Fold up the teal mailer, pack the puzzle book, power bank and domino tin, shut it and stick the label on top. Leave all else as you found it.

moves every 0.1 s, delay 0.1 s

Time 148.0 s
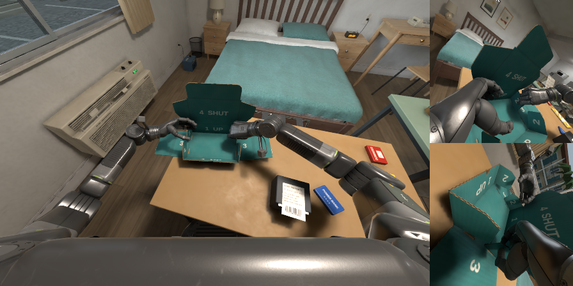C555 R527642358503591542401497515000t518537605i519554608m507545562r490543556l478542551e604595283 L473624354593527474472502404064t515493624i521414625m504414625r488413621l476412609e400611269 E500554

R501475498494499500500t500495501i499506500m500500502r500499501l500499501 Ll491499500
R501462493483496501500t499490501i498511500m500499506r500500503l500500503 Ll491498500
R500462483476494501500t499489500i498512499r500499504l500499504 Ll491499500
R499473468473494501500t500493500m500500506r500497504l501498506
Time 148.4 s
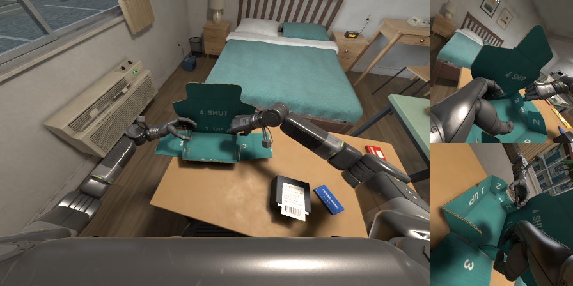C555 R527630356501596528401498512009t517529606i518563608m507544566r490542558l478542553e605590287 L473624354593527474472502404064t515493624i521414625m504414625r488413621l476411609e400611269 E500554

R498486457472494501500m500500506r500498506 Ll490499500
R498492454472494501500t500500501m500500505l500499502
R498496463478495501500l500500502 Ll489498499
R499499481488497500500m500500502r500500502
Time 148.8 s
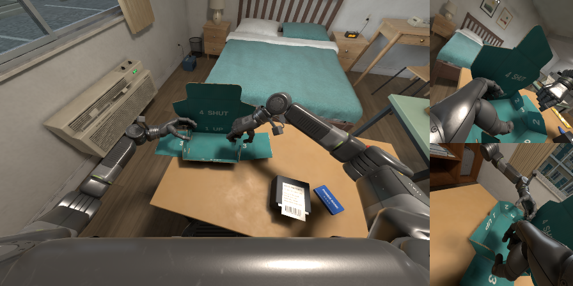C555 R526625337499600490400499504016t517525606i517569607m507544573r490540564l478540558e604586290 L473624354593527474472502404064t515493624i521414625m504414625r488413621l475411609e400611269 E500554

R499500495496499500500
Ll489498500
R500500501r500500501
R500506501t500503500i500498500 Ll489500500
